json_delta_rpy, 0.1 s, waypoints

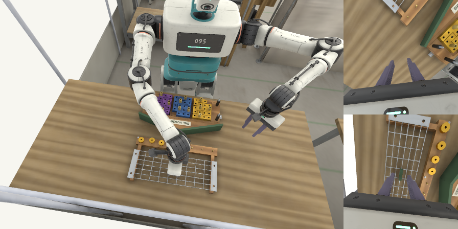R 620 -85 67, 0 0 -100, -99 10 0, 44. L 450 254 128, 0 0 -100, -72 -69 0, 46. Base. Camera 826 -118 878, -50 1 -87, -4 100 4

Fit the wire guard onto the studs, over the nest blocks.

{"right": {"position": {"x": 0.0, "y": 0.0, "z": -6.0}, "rotation": {"roll": 0.0, "pitch": -0.2, "yaw": -0.5}, "grip": 0.22}, "left": {"position": {"x": -0.2, "y": -0.2, "z": 0.2}}}
